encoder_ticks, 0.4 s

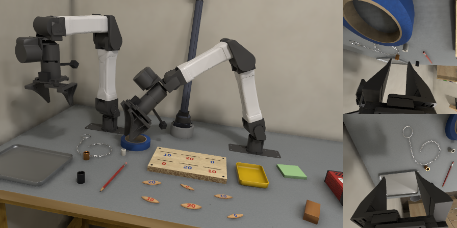R joints -23 0 94 86 89 -26, 264 -406 166, 0 2 -100, -5 100 2, 75. L joints 72 21 102 12 104 16, 241 -159 65, 45 -57 -69, 77 63 -3, 41. Camera 1126 99 464, -94 -13 -32, -16 98 9
1783,2053,3117,3029,3061,1750,75,2867,2287,3213,2184,3235,2232,41

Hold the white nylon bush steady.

1783,2053,3117,3029,3061,1750,75,2867,2295,3209,2181,3234,2227,38
